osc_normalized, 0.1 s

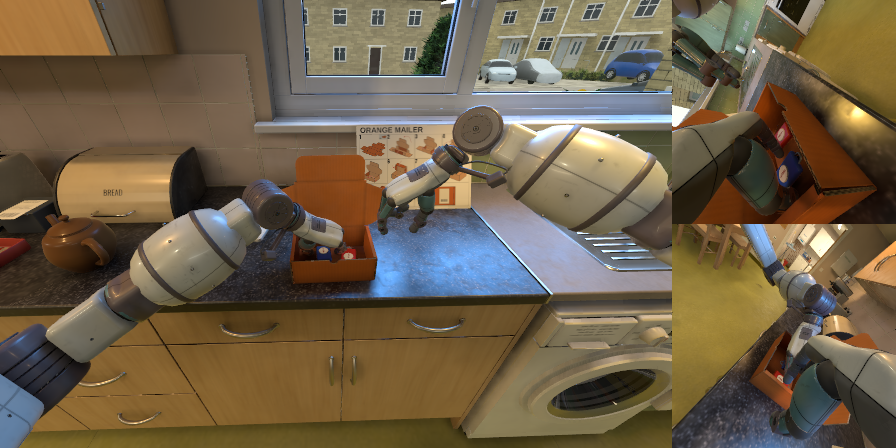R 733 -151 139, 18 1 -98, -8 100 0, 31, tips 21 22 153, 22 94 155, 8 54 93. L 785 35 24, 50 6 -87, -7 100 3, 34, tips 21 -21 153, 21 -98 155, 9 -54 93. Base. Head 0 34. Camera 227 1 489, 83 0 -56, 0 -100 0

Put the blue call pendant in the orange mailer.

[0.000, 0.000, 0.000, 0.000, 0.000, 0.000, 0.48, 0.000, 0.000, 0.000, 0.000, 0.000, 0.000, 0.000, 0.000, 0.000, -0.006, 0.025, 0.020, 0.107, 0.030, 0.045, 0.75, 0.002, -0.039, -0.004, 0.005, 0.037, -0.006, 0.000, 0.009, -0.006, 0.000, 0.000, 0.000, 0.000, 0.000]
